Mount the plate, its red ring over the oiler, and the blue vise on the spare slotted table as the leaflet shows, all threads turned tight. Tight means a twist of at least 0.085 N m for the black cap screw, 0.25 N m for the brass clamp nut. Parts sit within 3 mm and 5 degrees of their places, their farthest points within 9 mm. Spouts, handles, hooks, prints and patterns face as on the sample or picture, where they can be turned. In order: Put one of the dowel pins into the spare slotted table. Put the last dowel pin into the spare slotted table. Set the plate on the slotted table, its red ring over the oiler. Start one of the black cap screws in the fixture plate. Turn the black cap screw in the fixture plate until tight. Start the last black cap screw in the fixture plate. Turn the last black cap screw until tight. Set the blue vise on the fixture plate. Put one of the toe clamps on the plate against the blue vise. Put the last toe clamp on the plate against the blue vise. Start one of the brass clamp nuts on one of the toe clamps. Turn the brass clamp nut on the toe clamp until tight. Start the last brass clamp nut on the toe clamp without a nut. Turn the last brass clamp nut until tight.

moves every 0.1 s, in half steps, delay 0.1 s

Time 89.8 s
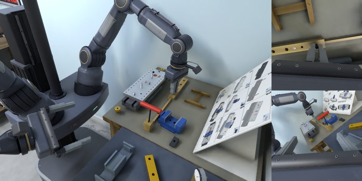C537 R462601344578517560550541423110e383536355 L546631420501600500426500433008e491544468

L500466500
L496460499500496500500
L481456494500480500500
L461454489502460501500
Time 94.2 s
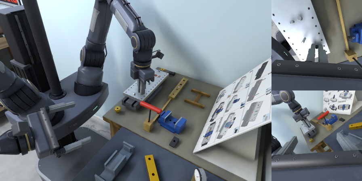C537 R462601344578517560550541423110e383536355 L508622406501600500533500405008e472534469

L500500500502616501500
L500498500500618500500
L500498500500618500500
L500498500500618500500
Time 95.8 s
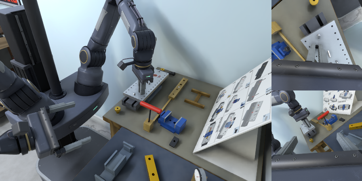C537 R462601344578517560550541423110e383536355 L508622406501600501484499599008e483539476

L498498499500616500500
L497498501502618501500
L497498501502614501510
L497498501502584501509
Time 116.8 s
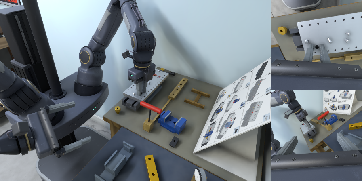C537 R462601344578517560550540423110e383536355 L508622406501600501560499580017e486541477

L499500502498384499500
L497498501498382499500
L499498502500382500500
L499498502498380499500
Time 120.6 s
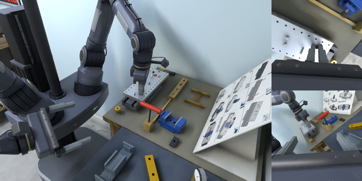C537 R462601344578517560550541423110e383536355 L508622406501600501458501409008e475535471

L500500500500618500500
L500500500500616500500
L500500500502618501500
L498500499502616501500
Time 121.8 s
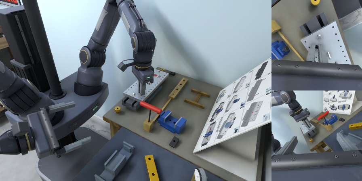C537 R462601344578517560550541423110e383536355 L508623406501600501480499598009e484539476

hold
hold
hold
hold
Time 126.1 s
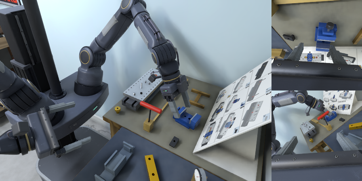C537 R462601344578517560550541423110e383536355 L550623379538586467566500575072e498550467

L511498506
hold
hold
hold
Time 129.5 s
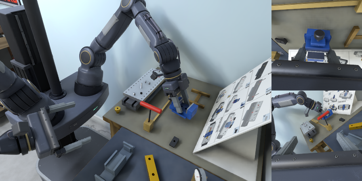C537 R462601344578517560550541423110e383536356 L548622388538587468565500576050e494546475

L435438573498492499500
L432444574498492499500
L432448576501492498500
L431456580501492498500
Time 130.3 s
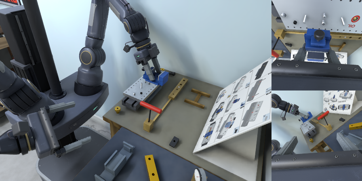C537 R462601344578517560550540423110e383536355 L520608420541587472556500583050e456534500

L462528544499496497500
L480528523
L490518509500498500500
L495506502
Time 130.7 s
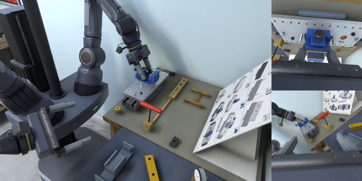C537 R462601344578517560550541423110e383536355 L515614425542586473555500584050e450534502

hold
L497492503
hold
hold
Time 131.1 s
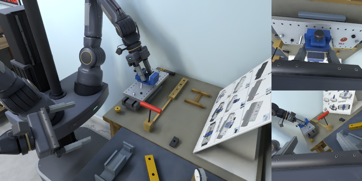C537 R462601344578517560550540423110e383536355 L515615425542587473555500584050e450534502

L499494502496500499500
L499496502497500497500
L499500502
L497502501
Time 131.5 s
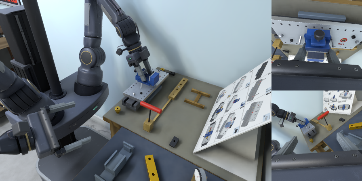C537 R462601344578517560550540423110e383536355 L516615426543586472555500584050e450534502

L497502501
L497502501
L497504501
L497506503
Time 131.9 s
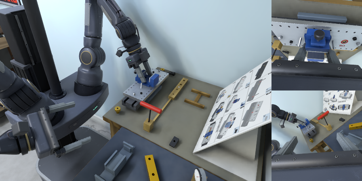C537 R462601344578517560550540423110e383536355 L516618425543586472555500584050e451534501

L497504503
L497502501
L497502501
L497506501
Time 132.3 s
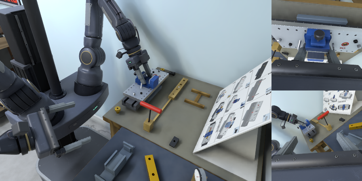C537 R462601344578517560550540423110e383536355 L516619425542586472555500584050e452534501

L497510501
L497514501
L497492501
hold
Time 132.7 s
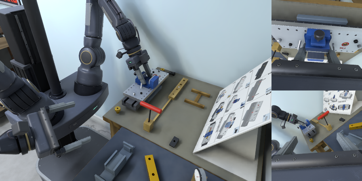C537 R462601344578517560550541423110e383536355 L515619425542586472555500584050e453534501

hold
hold
hold
hold
L499500502498500499510
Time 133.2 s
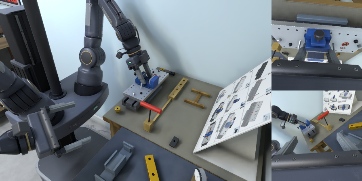C537 R462601344578517560550540423110e383536355 L516619425543586472555500584050e452534501

L499500502498500499508
hold
hold
hold
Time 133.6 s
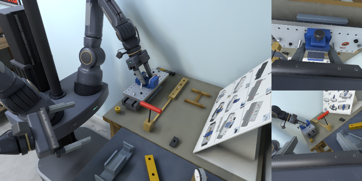C537 R462601344578517560550541423110e383536355 L516619425543586472555500584060e452534501

hold
hold
hold
R503500503492498497500 L497488501
R511504504484496492500 L497474501
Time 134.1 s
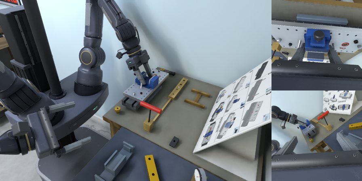C537 R462601344578518560550539423110e383536355 L516619425543586472555501584058e452534501

R523508506469492485500 L499454502500498500500
R536512506455488478486 L500444506497492501500
R548516508438482472500 L498446518489468509500
R556520511427476467477 L497458535477442518500
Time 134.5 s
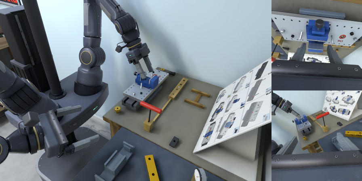C537 R469604345576525560560507420103e386537354 L516609427544586473547504588058e446535503

R562522511422470463500 L497472547469422521500
R562522511422468463490 L495482551465414522500
R562522511422464463500 L495488551465412522500
R562522511424460463492 L495490551464412519500e448500491
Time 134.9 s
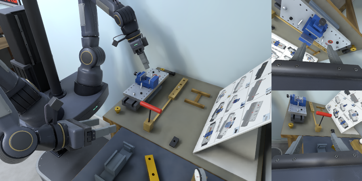C537 R482609347571540559570451449078e392538351 L515604436544587478488530595058e437535505

R563522509426458464500 L498492550464412517500e446500484
R563522509428454465492 L495496551464410517500
R560522510429452465500 L495496551463412515500
R562522511429448465492 L495496553464410513500
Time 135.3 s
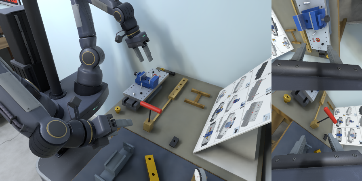C537 R495614349563553557562421505062e401540349 L514603447546588484433546559058e426536501

R563522509431444466500 L495496553463410510500
R561520508437442468492 L495498551463412510500e453502459
R560520510439440469500 L495498551461410510500e455500451
R561522508439438469492 L496498549461410508500e461500447
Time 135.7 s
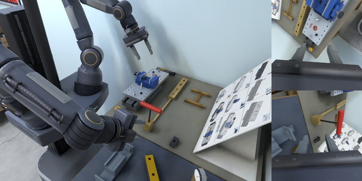C537 R508618350554565553528427562046e412544346 L514603457547588490412547493058e416536494

R560520510443434470500 L496498549463412504500e464502445
R560520510445432471497 L495498551463412504500e468504440
R560520510446428471500 L495498553461410504500e473504436
R559520507450428474500 L495500551461412502500e482504435
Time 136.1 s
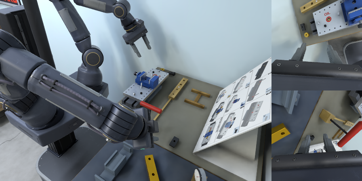C537 R521623352543576549478457587035e426551346 L513603467548588497435533432058e409537482

R561520508453426476500 L495500551460412499500e485504432
R559520507457426477500 L496500549463414498500
R550518509463434479500 L495500545465424497500
R542514508472444484500 L495500539472436497500
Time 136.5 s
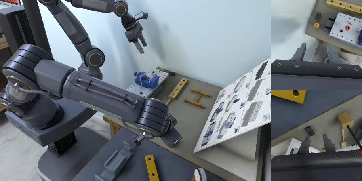C537 R532627353533583544435486575035e437558347 L513603476549587502481513403058e407538471

R528508505480460489500 L495500528480456497500
R516504501487476494500 L497500516488474498500e504498489
R506500502495490496500 L497498508494488498500e503498499
Le502500501
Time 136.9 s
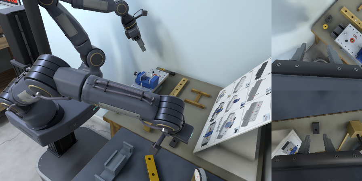C537 R538629354528587541417500556035e446565349 L512603481550587505510500401058e407538465

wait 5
R497498501
hold
hold
R498502499500502500500
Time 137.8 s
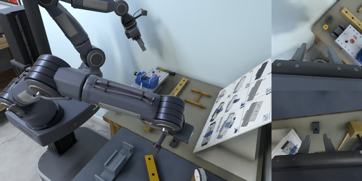C537 R537629354528587541418500557035e446565349 L512603481550586505510500401058e407538464

R496510499500506500500
R496522499500508500500
R498530499500506500500
R498528499
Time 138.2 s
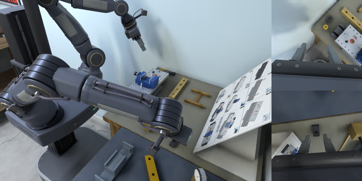C537 R537633354530587540420500560035e445565348 L512603481550586505510500401058e407538464

R498522499498502499500
R497512501
hold
hold
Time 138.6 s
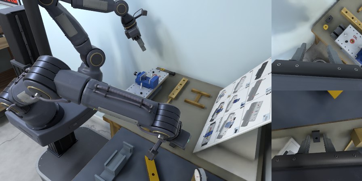C537 R537636354530587539421500561035e445565348 L512603481550586505510500401058e407538464

R500498500500500500465
hold
hold
R497498501
hold
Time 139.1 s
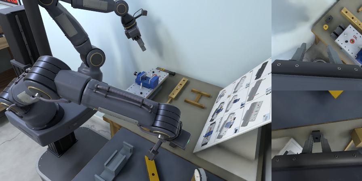C537 R537636354530587539421500561019e446566348 L512603481550586505510500401058e407538464

hold
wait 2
R497488501
R497474501
R497452501
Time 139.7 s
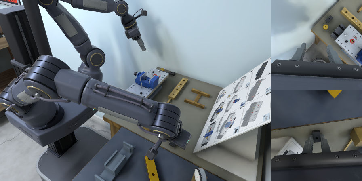C537 R537634354530587539421500561019e445565348 L512603481550586505510500401058e407538464

R494434504
R490410509
R487398514497498501500
R480390523
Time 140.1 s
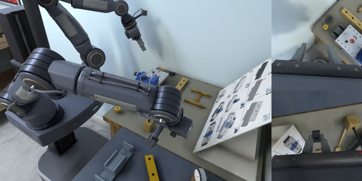C537 R536618355530587539420500560019e442560351 L512603481550586505510500401058e407538464

R474392533497498503500
R468400544494498504500
R466408556494498504500
R467418571494498504500
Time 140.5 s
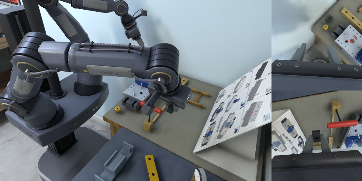C537 R530597364527589536420501559019e437552357 L512603481550586505510500401058e407538464

R467430579492498506500
R469444591492496506500
R471454598492496506500
R477470606492496506500
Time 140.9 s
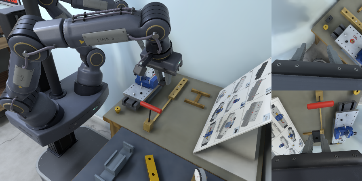C537 R524585382523592532418501558019e434545366 L512603481550586505510500401058e407538464

R480482609492498506500e498482556
R483496611494498504500e502488558
R487506612494498504500e507494555
R491522607494496504500
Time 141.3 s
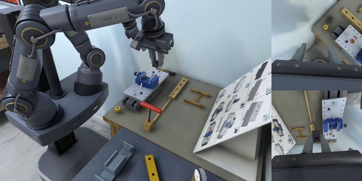C537 R521583404519594527417501556019e434543378 L512603481550586505510500401058e407538464

R493532607494496504500
R497544601494498504500 L498500499
R499556597494498504500
R500572580
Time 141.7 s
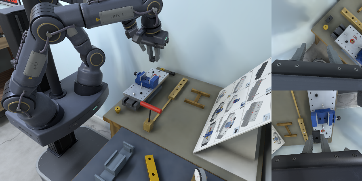C537 R521592426515596523416500555019e438544388 L513603481550586505510500401058e407538464

R501580564497498501500
R502580545
R500568525
R499550510500500500500
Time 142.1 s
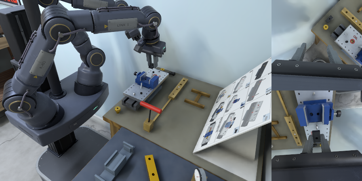C537 R522609436514597522416500554019e441547393 L513603481550587505510500401058e407538464

R497530503
R498512499
hold
hold
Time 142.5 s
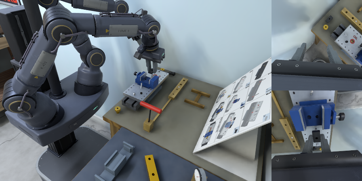C537 R522613436514597522416500554019e442547393 L513603481550586505510500401058e407538464

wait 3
R498502499500502500500
R499506497
R499508497500502500500
R499508497
R498510499
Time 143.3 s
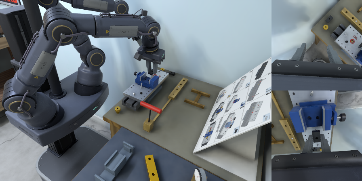C537 R522614436514597521416500555019e442548393 L513603481550586505510500401058e407538464

R498510499
R498508499
R498508499
R498508499
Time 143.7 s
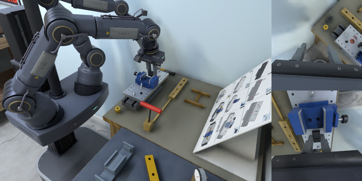C537 R522617436514597521417500555019e443548393 L513603481550586505510500401058e407538464

R497508501
R496508501
R496510499
R498508499
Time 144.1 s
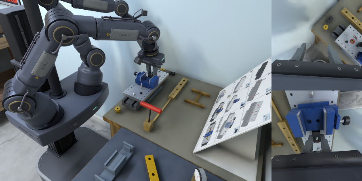C537 R522619436514597521417500555019e443548393 L513603481550586505510500401058e407538464

R498508499
R498508499
R498508499
R498508499
